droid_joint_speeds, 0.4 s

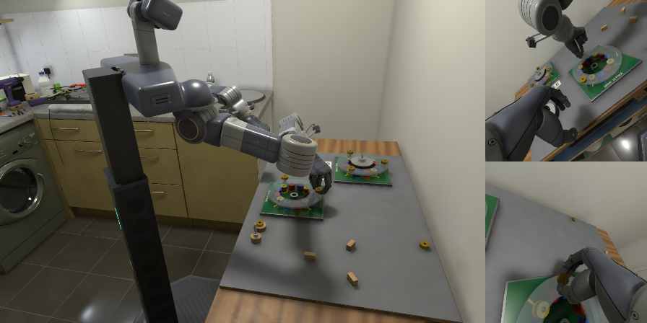R joints 54 79 -101 103 48 -107 129, 448 -325 76, 0 0 -100, 17 -98 0, 18, tips 16 29 124, 24 62 125, 6 63 125, -10 43 56, -22 42 51. L joints 25 75 -88 114 54 -69 41, 388 -47 136, 0 0 -100, -64 77 0, 44, tips 15 -17 124, 24 -76 125, 7 -77 125, -10 -40 66, -22 -39 59. Torso joints 614. Base. Camera -249 -1078 707, 42 78 -45, 86 -50 -6

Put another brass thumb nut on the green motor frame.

[0.00, 0.11, -0.10, 0.03, 0.07, 0.12, 0.04, 0.78, -0.003, -0.025, 0.004, 0.003, 0.019, 0.003, 0.001, 0.020, 0.005, 0.000, 0.000, 0.000, 0.000, 0.000, 0.000, 0.00, -0.01, -0.01, 0.00, -0.01, 0.00, 0.00, 0.54, 0.000, 0.000, 0.000, 0.000, 0.000, 0.000, 0.000, 0.000, 0.000, 0.000, 0.000, 0.000, 0.000, 0.000, 0.000, 0.003, 0.000, 0.000, 0.000]
